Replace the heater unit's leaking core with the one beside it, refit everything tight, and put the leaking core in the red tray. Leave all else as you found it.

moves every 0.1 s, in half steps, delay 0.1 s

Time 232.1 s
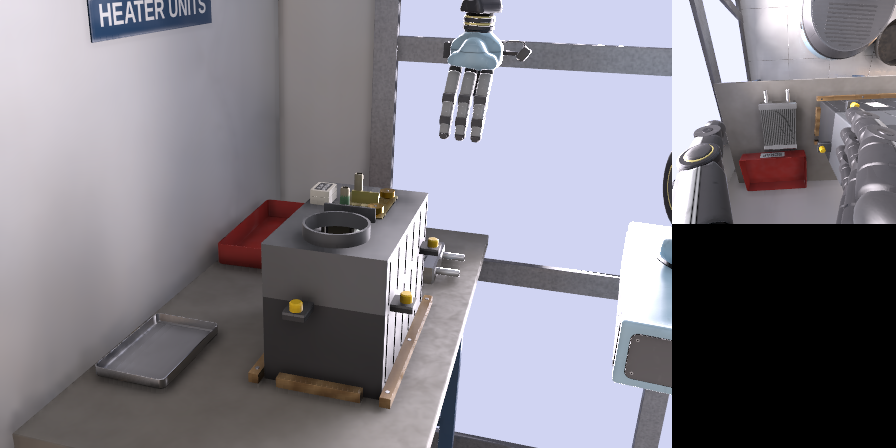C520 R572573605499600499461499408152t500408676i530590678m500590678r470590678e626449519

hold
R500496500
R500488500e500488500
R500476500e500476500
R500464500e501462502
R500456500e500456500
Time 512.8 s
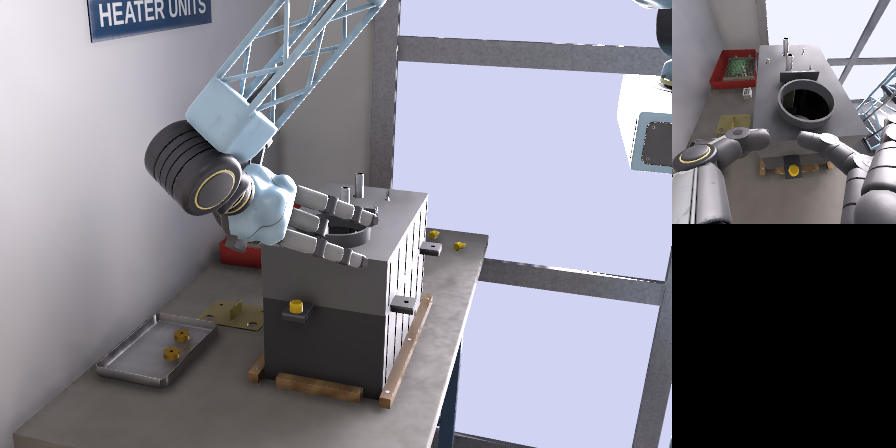C520 R488590502537556574589500455032t500471658i530625657m500526660r470624657e543472474

R538446606479562517500
R540458611480566519500
R541468615480568521500
R542476617484568524500e520426615
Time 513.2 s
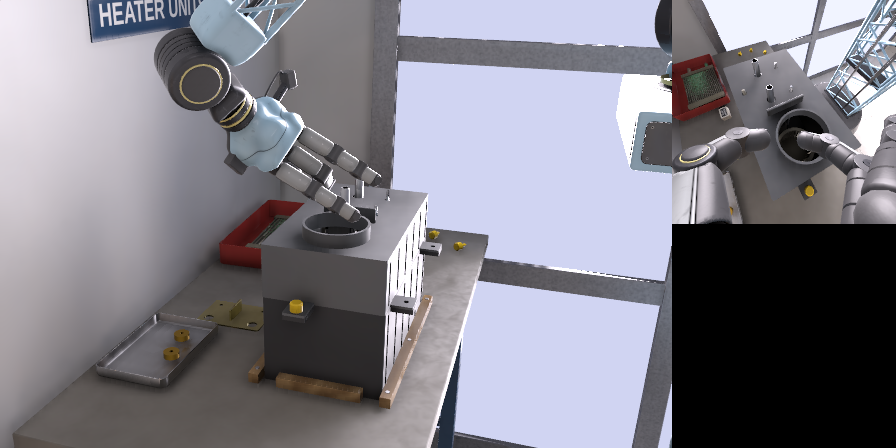C520 R496578521555570546564500423032t500471658i530625657m500526660r470625657e544453496

R543482619486568525500e527430607
R544488616490568528500e535434604
R542492617492568529500e542438600
R545496618495568530500e545442592
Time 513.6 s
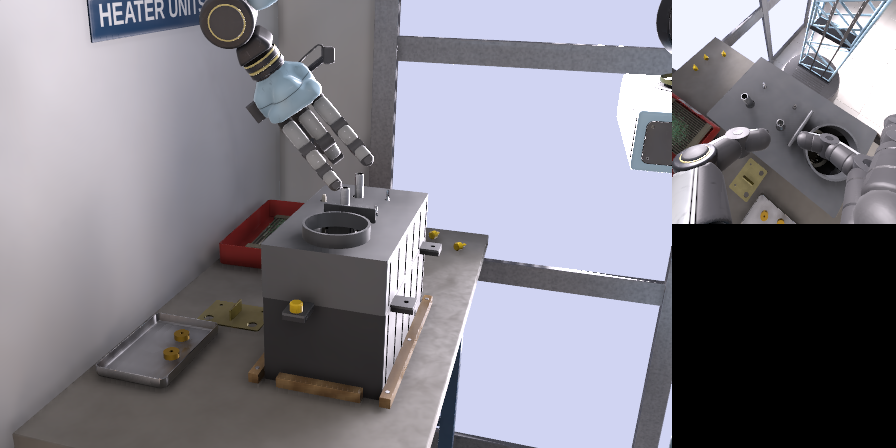C520 R504574543555583512521500402032t500471658i530625657m500526660r470625657e549439518

R544498616499568530500e548446582
R543500614504568531500e549450575
R544502616507568529500e549456564
R543502614509566529500e548460556
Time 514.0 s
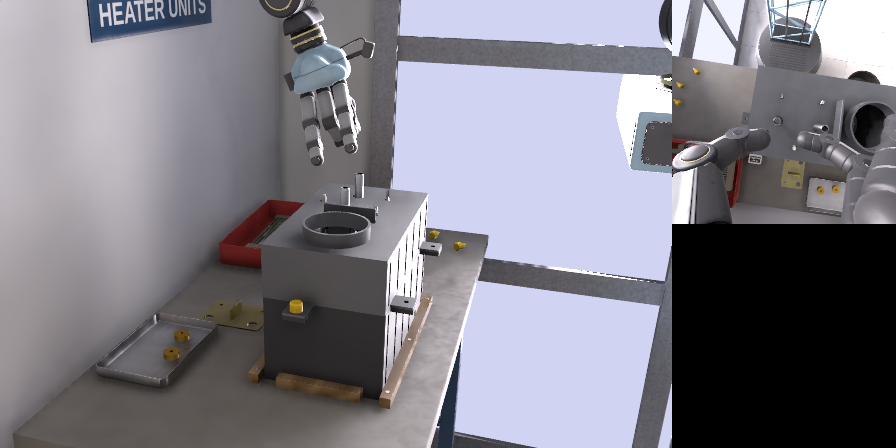C520 R512574566537592489474499404032t500471658i530625657m500526660r470625657e558428535

R543502614513566527500
R543502614518566525500
R543504614521566522500
R542504612523566521500e527482519
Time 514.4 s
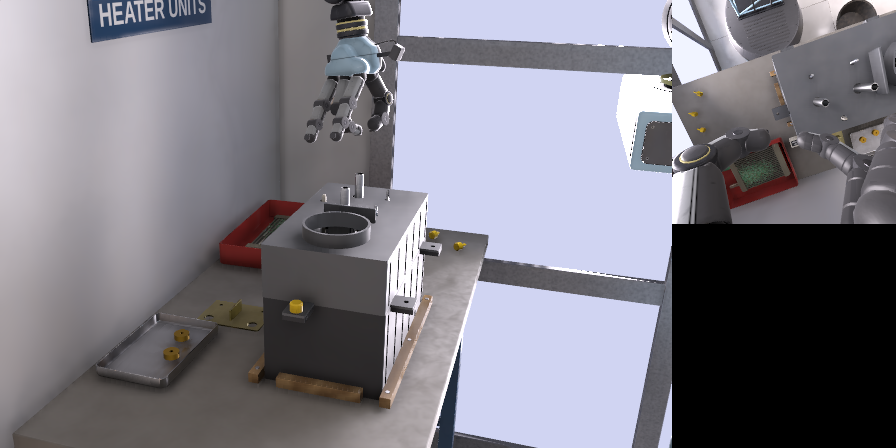C520 R520575589512598486432498426032t500471658i530625657m500526660r470625657e568421545

R542508612524566518500e515492511
R542512612527566515500
R540520611530566510500
R539526609531564507500
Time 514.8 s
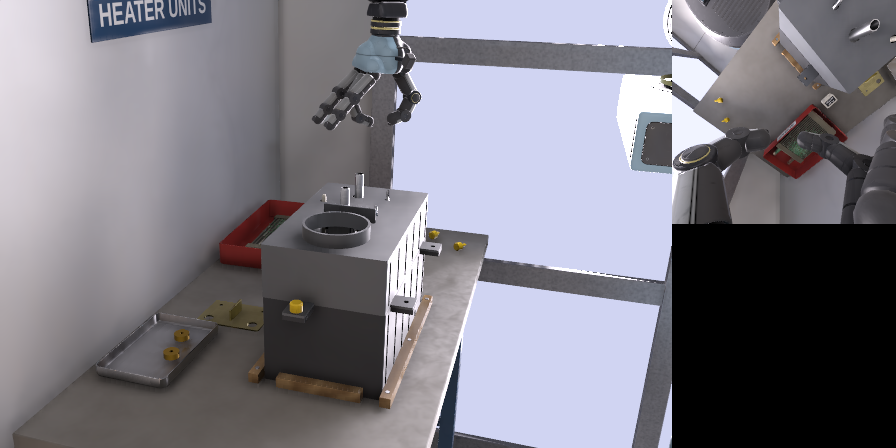C520 R529577612497600500406497465032t500471658i530625657m500526660r470625657e571419549

R538536606529562503500
R537542604530562499500
R533552601529560497500e415582493
R529562596528556495500e419590506
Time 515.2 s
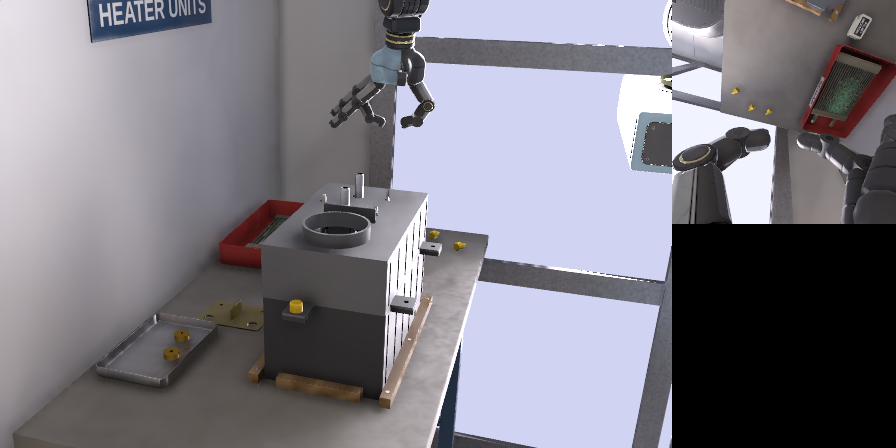C520 R537583635499598521401497510032t500471658i530625657m500526660r470625657e562427550

R528574588525550492500e422598520
R527582580522546491500e423608524
R521592569518540491500e427616529
R520600561516534492500e434622535
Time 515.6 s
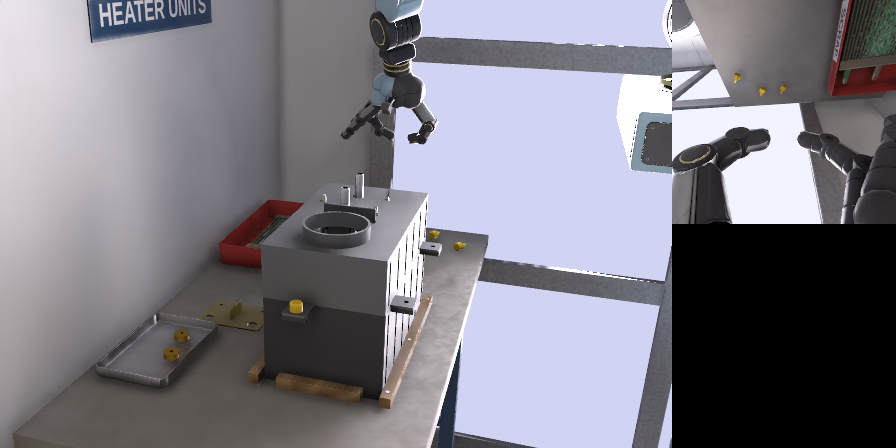C520 R544597653514593534411497546032t500471658i530625657m500526660r470625657e547446554

R516608552513528490500e444622537
R512612541510524492500e453622534
R510614530509518494500e462620534
R507618523507514495500e469618530
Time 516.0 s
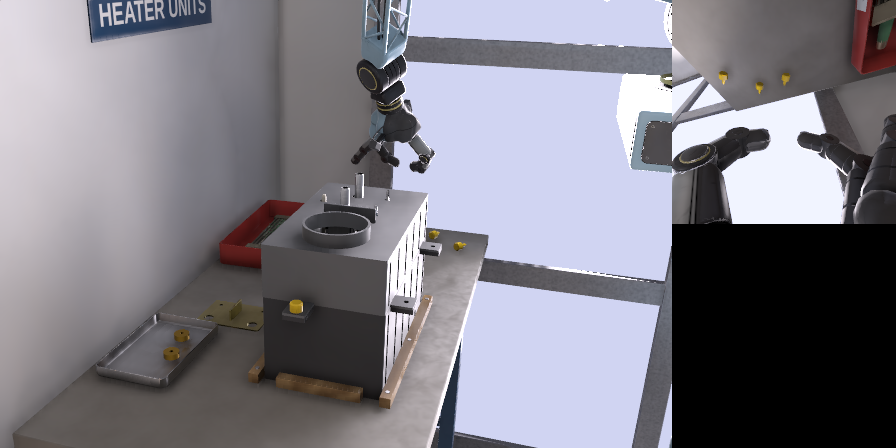C520 R549617665528589537424497565032t500471658i530625657m500526660r470625657e535470562

R504618516505508496500e475610523
R501616508502504499500e480608521
R499592503e487580511
R501564502e493558509
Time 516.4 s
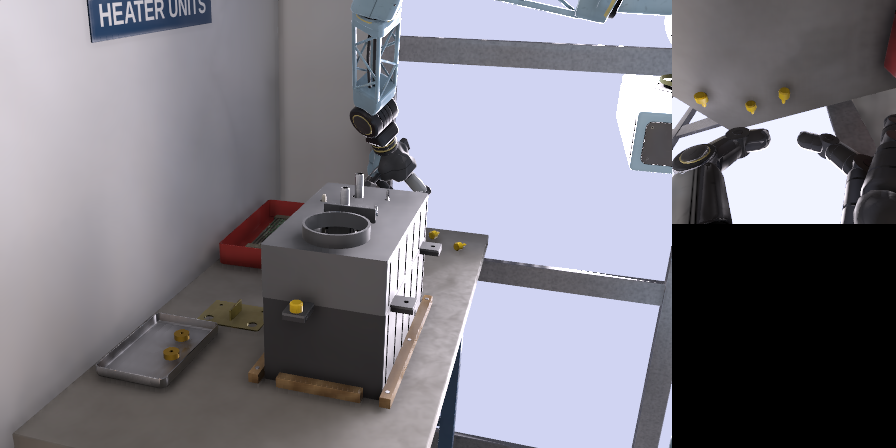C520 R550641669534587537429498570032t500471658i530625657m500526660r470625657e530493567

R500532500e498526505
R500514500500500500500e500510506
Re501498504
hold
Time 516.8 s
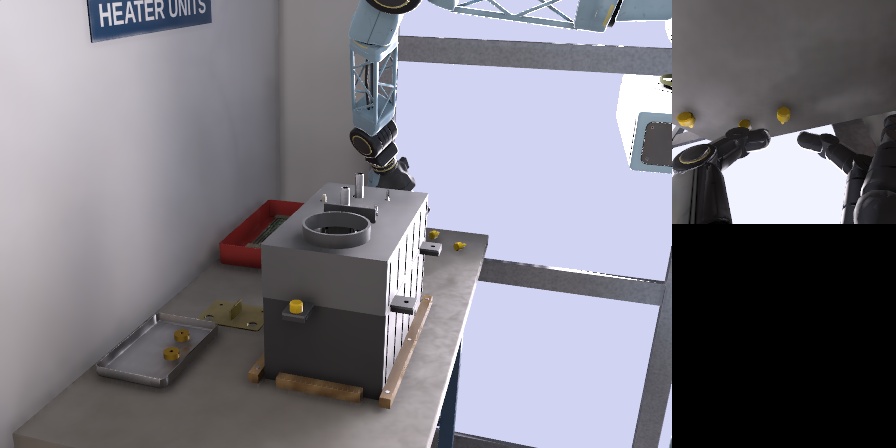C520 R550650669533587537429497570032t500471658i530625657m500526660r470625657e529501568

hold
R502508499
R503520501
R503534503
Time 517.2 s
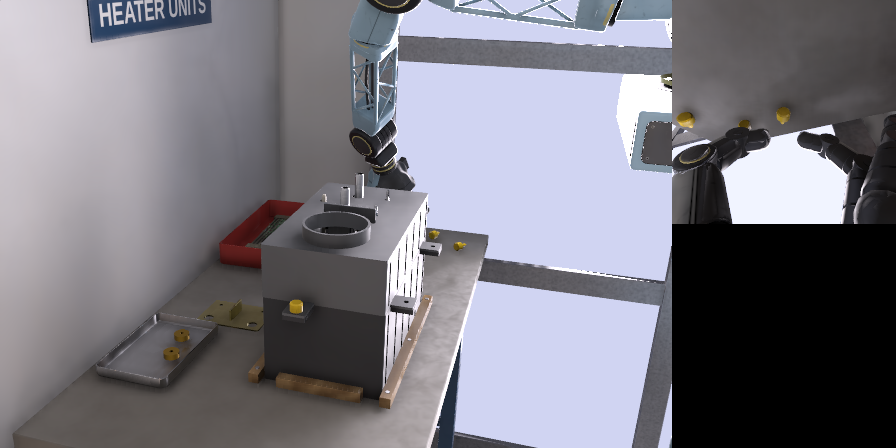C520 R550650669533587537429497570032t500471658i530625657m500526660r470625657e529501569

R504542505500502500500
R503540503
R500530500
R499514498
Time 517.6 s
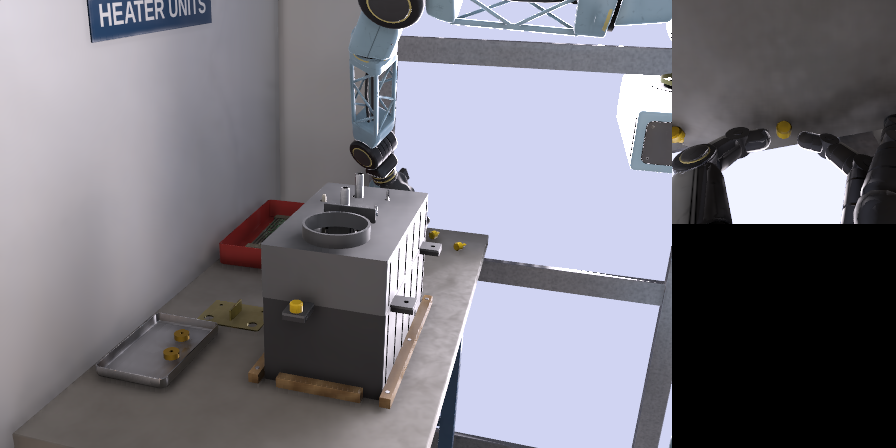C520 R551658670534587537430497571032t500471658i530625657m500526660r470625657e529508571

R499506498
Ri500498502
R500502500499498498500
Ri500497503
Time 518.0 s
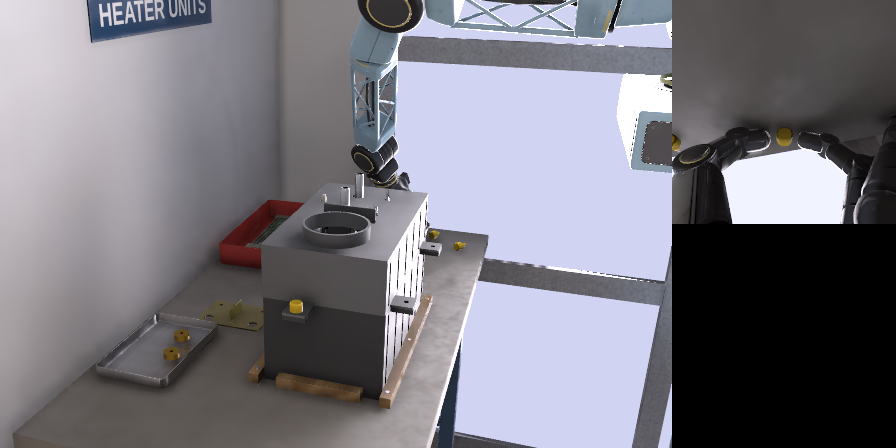C520 R551659670533587537430496571032t500471658i530627655m500526660r470625657e529509571

hold
R497502499t500503500i500498502m500496500
Rt500505500m500495500
Ri500499501m500495500
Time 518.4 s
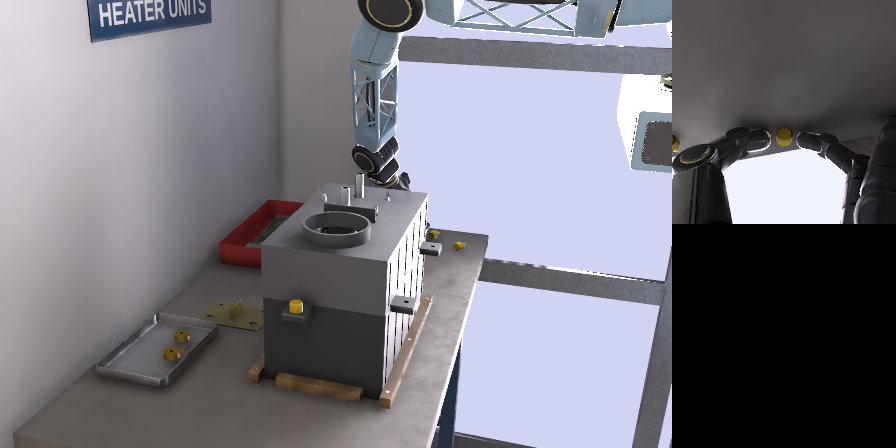C520 R551659670533587538430495571029t500472658i530626656m500525660r470625657e529509571

Rt500504500m500495500
Rt500503500m500495500
Rt500503500m500495500
Rt500503500m500495500
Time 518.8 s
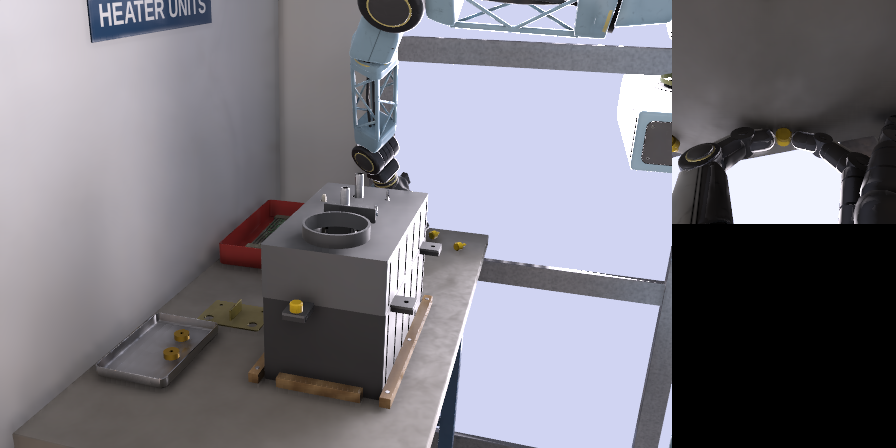C520 R551659670533587538430495571019t500477658i530626656m500519660r470625657e529509571

Rt500501500m500499500
Rt500501499i500498502m500497498r500499501
Rt500503498i500494505m500493496r500493506
Rt500505497i500490508m500490495
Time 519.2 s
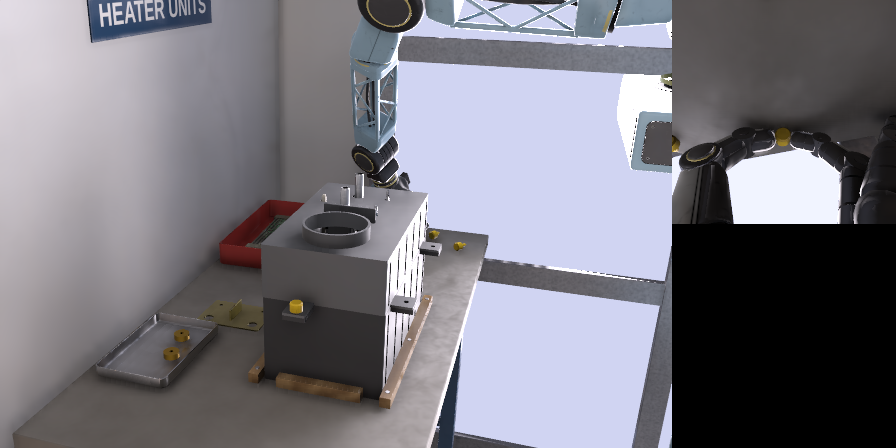C520 R551659670533587538430495571016t500478658i530626656m500517660r470624658e529509571

Ri500492507m500491496r500492506
R502500499t500506497m500491496r500492506
R502496499i500493506r500492506
R502488499r500492505
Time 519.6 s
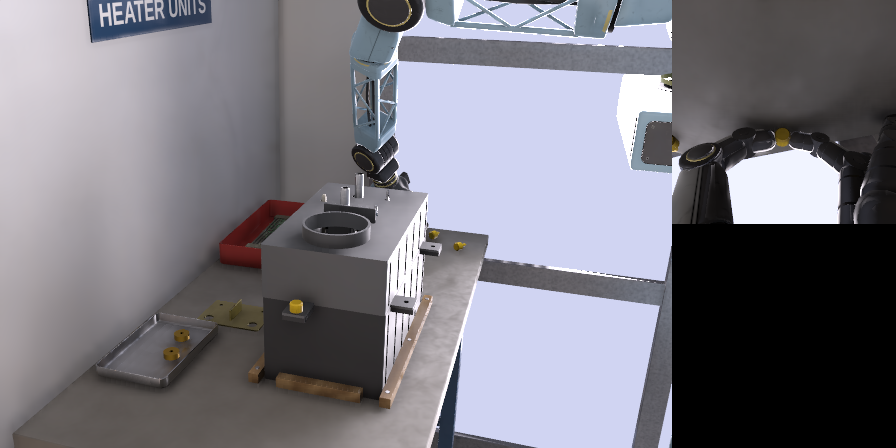C520 R551659670532587538430495571014t500478657i530624658m500516659r470614666e529508571

R502480499i500492506m500491496r500492505
R502472499i500492506r500492505
R500468500t500504499i500492506m500494498r500492505
R500472500t500502499i500492505m500496499r500493504
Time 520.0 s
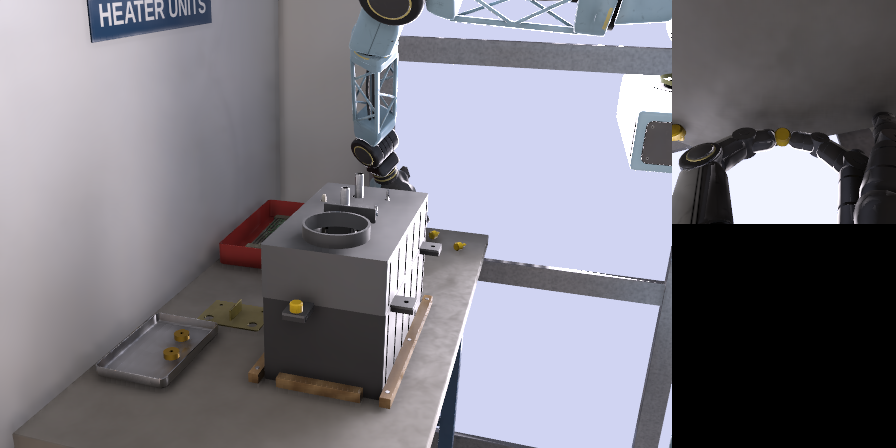C520 R551655670533587537430497571014t500479657i530615665m500516660r470604672e529505570

Ri500492505r500497501
R500496500i500492505r500500499
Ri500493504
hold
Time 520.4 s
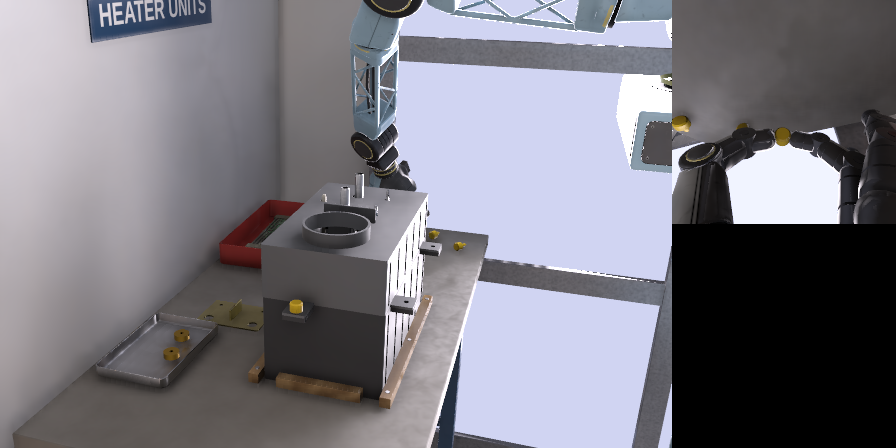C520 R551652670534587537429497571015t500478658i530605671m500516660r470600674e529502570

R502498499t500503499i500498501r500502499
R500486500
R499466498
R496440489495498504500e510434498
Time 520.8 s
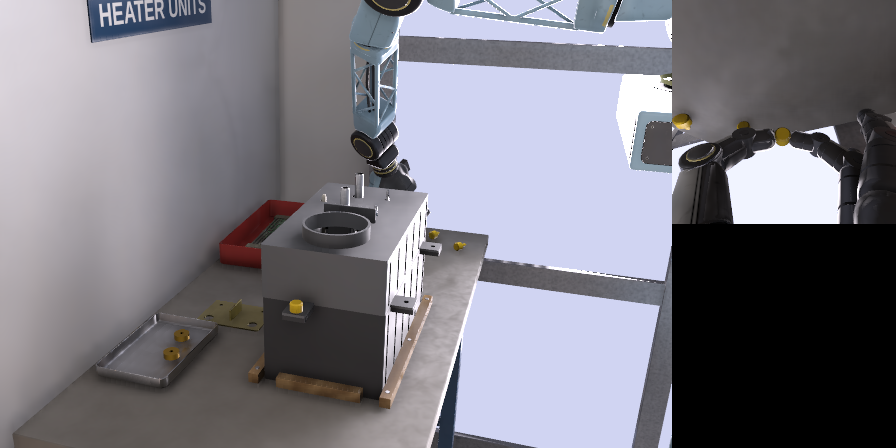C520 R551650670534586537429497571015t500478658i530602673m500516660r470602673e529502570

R493420477489496511500e524392508
R487422462482494516500e541374527
R482436449476490520500t500504498i500498501m500494497r500499501e556370544
R478450440473488524500i500496502m500493496r500496502e570376556
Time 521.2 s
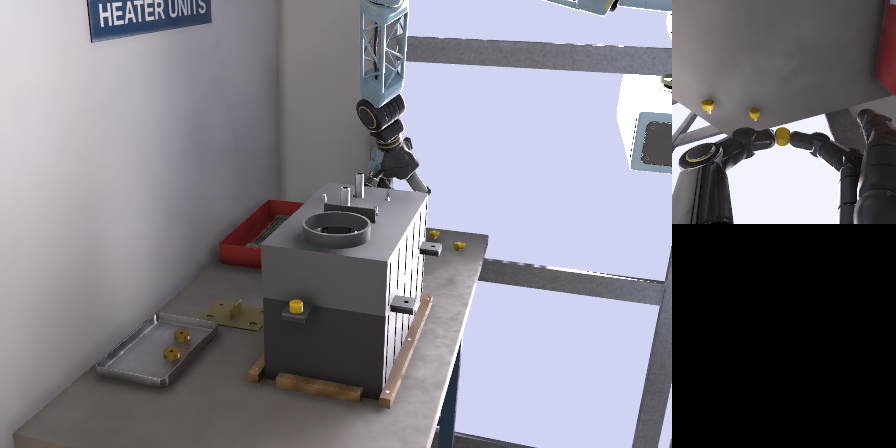C520 R549636664525592531427497568015t500478658i530602673m500516660r470602673e534483571

R475454430465484527500t500505498i500494503m500492496r500495503e586380571
R470458419459482531500m500491496r500495502e596392580
R467458410455482533500t500506497i500496502m500491495e597410578
R463458407450482533500r500498501e588432571
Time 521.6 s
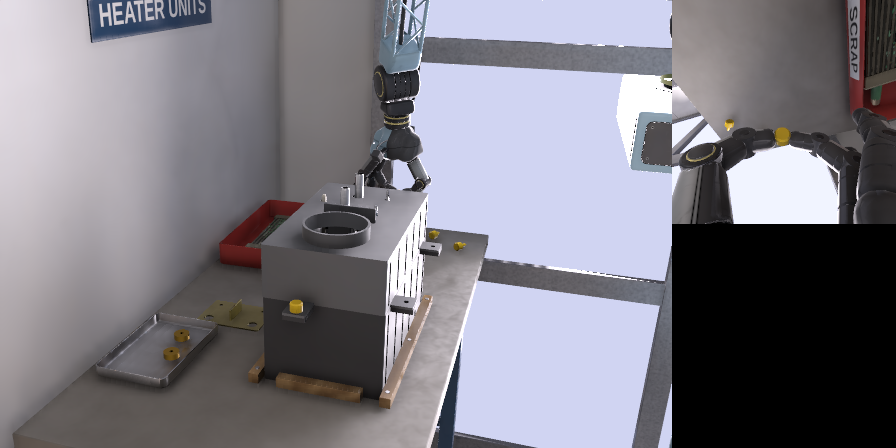C520 R542627648504599511420497560014t500478658i530597675m500515660r470596675e549460583

R462456403448480531500t500507497m500490496r500499501e587450573
R459456402443478531500e585468578
R461456397441476530500e574488578
R461456395440476528500e556508570
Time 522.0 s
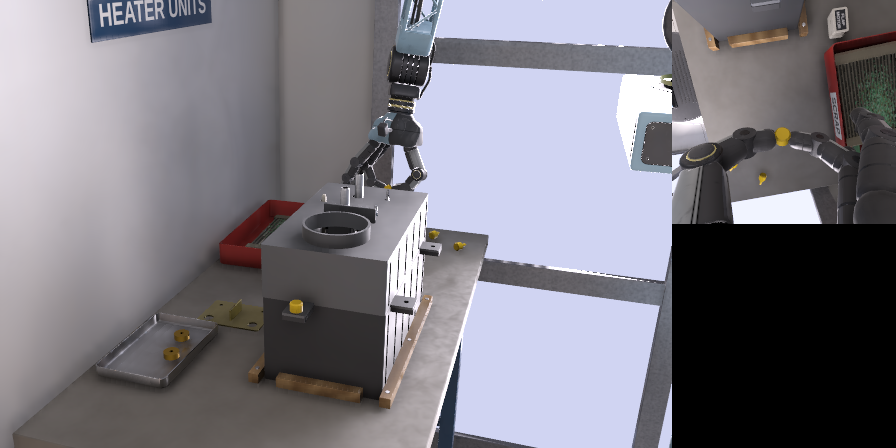C520 R534618628485596476413498548013t500479658i530595676m500516660r470595676e565449595

R459458396439478526500e538526564
R460466400438478522500e522548562
R466480414445482519500e509560556
R476500440462488513500e501560545
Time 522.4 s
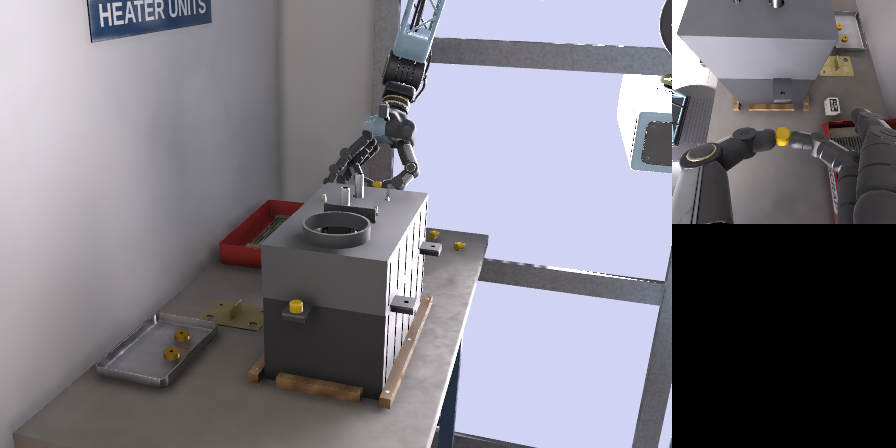C520 R525609607477576439406499534013t500479658i530595676m500516660r470595676e573452607

R487512467479494506500
R495512487490498502500t500505498i500499500m500491496r500499500
Rt500503498m500494497
R502500499498500501500t500503499i500502499m500495498r500502499
